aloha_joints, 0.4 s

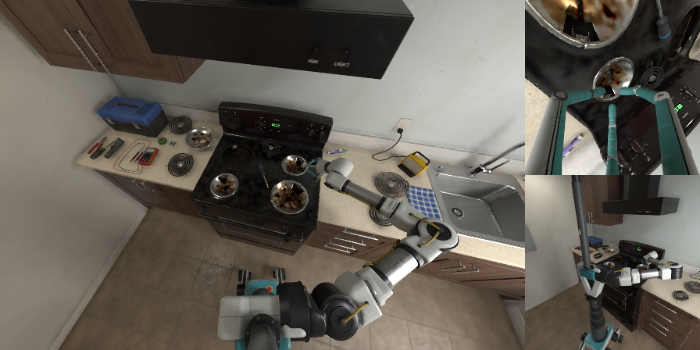R joints 113 66 -120 113 75 -39 29, 699 -287 105, 59 29 -76, 68 33 65, 32, tips 0 -23 200, 19 11 199, -20 11 200. Torso joints 360. Base. Head -1 56. Camera 76 -12 958, 56 -1 -83, -2 -100 -1
[1.978, 1.145, -2.101, 1.965, 1.302, -0.683, 0.512, 0.18, 0.000, -0.023, 0.200, 0.019, 0.011, 0.199, -0.020, 0.011, 0.200, 0.360, 0.000, 0.000, 0.000, -0.020, 0.978]

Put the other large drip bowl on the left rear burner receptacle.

[1.977, 1.136, -2.100, 1.966, 1.293, -0.688, 0.526, 0.19, 0.000, -0.022, 0.200, 0.019, 0.011, 0.199, -0.019, 0.011, 0.199, 0.360, 0.009, 0.015, 0.010, -0.022, 0.978]
